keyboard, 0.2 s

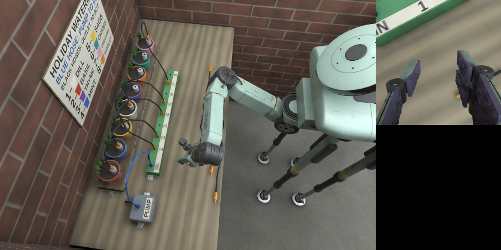R -18 1036 385, -37 88 30, 61 -2 79, 46. Base. Camera 1131, 0 89 45, 100 0 0

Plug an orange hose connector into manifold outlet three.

> d9 w6 k3 e6 l4
